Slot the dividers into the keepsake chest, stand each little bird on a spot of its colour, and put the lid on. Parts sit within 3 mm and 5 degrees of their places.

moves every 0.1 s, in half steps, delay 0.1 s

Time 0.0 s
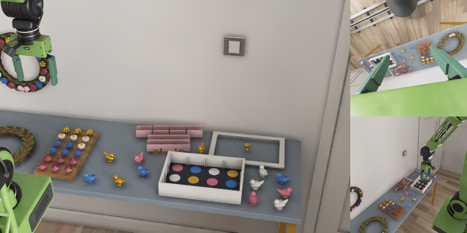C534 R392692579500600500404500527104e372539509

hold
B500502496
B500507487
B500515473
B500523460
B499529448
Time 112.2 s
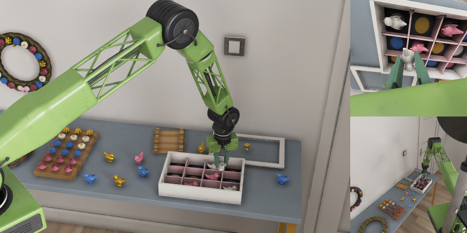C534 R537816621500600500400500494026e494649591

R443498512501574502500
R443498512501574502500
R443500512500574500500
R441502512500574500500
R441500514500574500500
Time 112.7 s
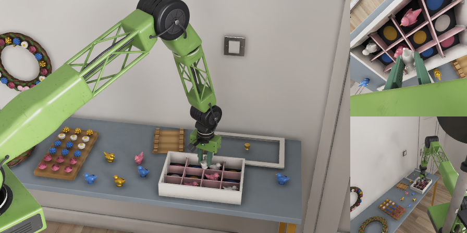C534 R522816624500600500420500559026e487645597

R443500513500574500500
R443500512500574500500
R441500512501574502500
R443498513501574502500
R443500512498572501500
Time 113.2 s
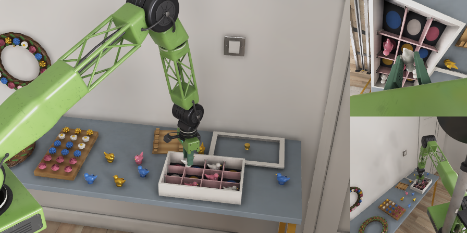C534 R506816627500600500477500597026e479642604

R451502511498564501500
R467510507500542500500
R482514504500522500500
hold
R498502501500502500500
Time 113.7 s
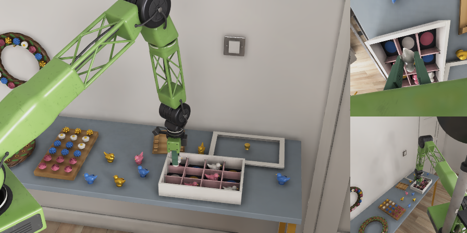C534 R496818629500600499518501598025e475643609

hold
hold
R499512498
R499526496500502500500
R499544498
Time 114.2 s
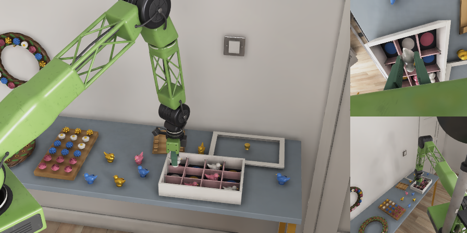C534 R496820629500600500518500598025e476645609

R500554500
R500556500
R501548502502500499500
R500534500
R500522500
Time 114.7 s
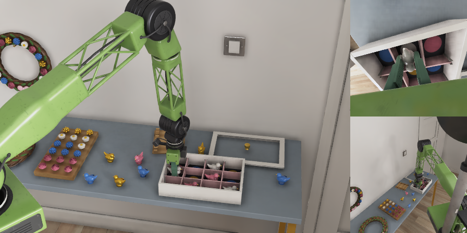C534 R496833629500600500519500598025e479657612

hold
R500504500
hold
hold
R500500500
hold
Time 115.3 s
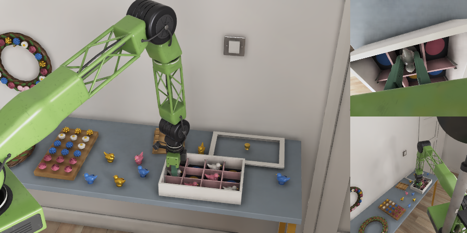C534 R496835629500600500519500598025e480658613

hold
hold
R499500498500500500510
R499500498500500500506
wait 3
R500488500
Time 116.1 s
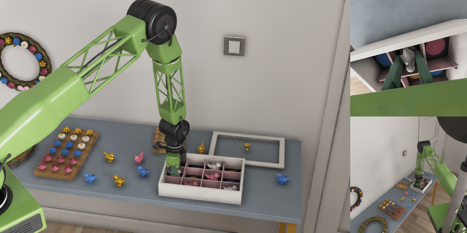C534 R496835629500600500519500598031e480658612

R501474502
R501448502
R501430502500498500510
R506434511500490500500
R514456523498476501500
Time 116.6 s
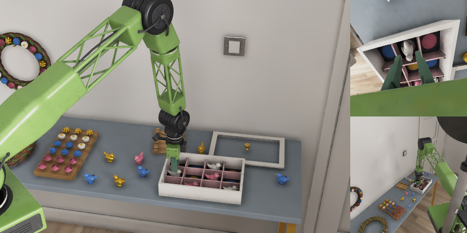C534 R496821630500600500516499599041e476646609

R530482543498458501500
R542494560500440500500
R549500568500430500500
R550502571500428500500
R550500571500428500500
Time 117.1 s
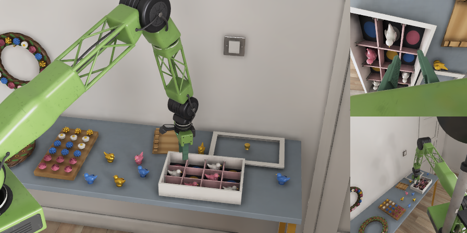C534 R507819645500600499462500593041e475649612

R550500571502428499500
R550502571502426499500
R550502571500428500500
R546500566500434500500
R539500556502440499500
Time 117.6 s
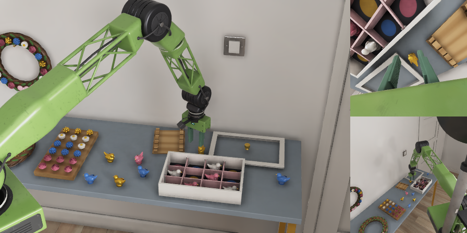C534 R520819665500600499413500549041e476660617

R529504541502458499500
R514512523500478500500
R505512509500490500500
hold
hold
